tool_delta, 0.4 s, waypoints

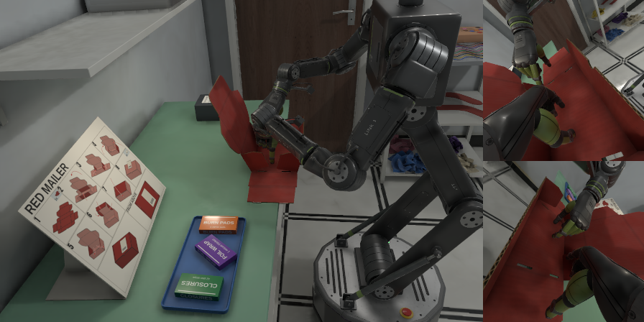R 51 662 1267, -26 96 4, -45 -8 -89, 73, tips 15 -13 123, 15 107 123, 6 44 74, -10 40 66, -22 39 60. L 51 679 1112, 0 100 0, -7 0 -100, 31, tips 15 -15 124, 15 -79 125, 6 -44 75, -10 -40 66, -21 -39 60. Base. Camera 1517, -4 53 85, 100 8 0

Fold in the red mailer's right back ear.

R527444491498524497499t500500500i500499501m500500500r500500500l501500500 L501502507500501500501t500501500i500499500m501500500r500500499l500501500 B500500500
